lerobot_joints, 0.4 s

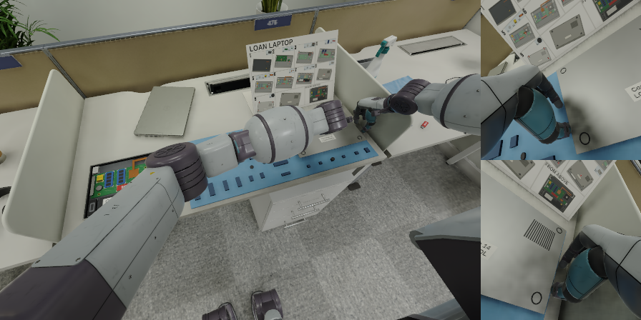R joints 79 85 -88 91 59 -31 31, 597 -695 786, -9 -13 -99, 99 -12 -8, 20, tips 21 30 154, 23 86 155, 9 54 93. L joints 78 -15 -87 72 21 -97 89, 595 -368 786, -9 9 -99, -99 -14 7, 20, tips 21 -30 153, 22 -86 155, 9 -54 93. Torso joints 485. Base. Head -17 58. Camera 179 -20 1434, 51 -15 -85, -29 -96 0
{"right_j1.pos": 78.7, "right_j2.pos": 85.0, "right_j3.pos": -87.8, "right_j4.pos": 90.9, "right_j5.pos": 59.3, "right_j6.pos": -30.8, "right_j7.pos": 30.6, "right_grip.pos": 17, "right_thumb_x.pos": 20.8, "right_thumb_y.pos": 29.9, "right_thumb_z.pos": 153.6, "right_index_x.pos": 22.5, "right_index_y.pos": 86.2, "right_index_z.pos": 155.1, "right_middle_x.pos": 8.8, "right_middle_y.pos": 53.9, "right_middle_z.pos": 93.2, "left_j1.pos": 77.5, "left_j2.pos": -14.8, "left_j3.pos": -86.7, "left_j4.pos": 71.6, "left_j5.pos": 21.5, "left_j6.pos": -96.9, "left_j7.pos": 88.8, "left_grip.pos": 17, "left_thumb_x.pos": 21.4, "left_thumb_y.pos": -30.1, "left_thumb_z.pos": 153.1, "left_index_x.pos": 22.4, "left_index_y.pos": -85.9, "left_index_z.pos": 154.5, "left_middle_x.pos": 8.6, "left_middle_y.pos": -54.4, "left_middle_z.pos": 93.1, "t1.pos": 484.8, "forward.pos": 0.0, "left.pos": 0.0, "turn_left.pos": 0.0, "pan.pos": -16.6, "tilt.pos": 57.8}

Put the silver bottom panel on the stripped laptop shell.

{"right_j1.pos": 78.4, "right_j2.pos": 85.0, "right_j3.pos": -87.6, "right_j4.pos": 92.3, "right_j5.pos": 57.4, "right_j6.pos": -31.5, "right_j7.pos": 32.8, "right_grip.pos": 17, "right_thumb_x.pos": 20.9, "right_thumb_y.pos": 29.8, "right_thumb_z.pos": 153.7, "right_index_x.pos": 22.2, "right_index_y.pos": 86.0, "right_index_z.pos": 155.2, "right_middle_x.pos": 8.0, "right_middle_y.pos": 53.9, "right_middle_z.pos": 92.5, "left_j1.pos": 77.4, "left_j2.pos": -16.2, "left_j3.pos": -86.6, "left_j4.pos": 69.8, "left_j5.pos": 21.3, "left_j6.pos": -96.5, "left_j7.pos": 88.6, "left_grip.pos": 16, "left_thumb_x.pos": 21.8, "left_thumb_y.pos": -30.2, "left_thumb_z.pos": 152.8, "left_index_x.pos": 21.9, "left_index_y.pos": -86.2, "left_index_z.pos": 154.5, "left_middle_x.pos": 8.5, "left_middle_y.pos": -54.4, "left_middle_z.pos": 93.4, "t1.pos": 484.8, "forward.pos": 0.0, "left.pos": 0.0, "turn_left.pos": 0.0, "pan.pos": -16.6, "tilt.pos": 57.8}
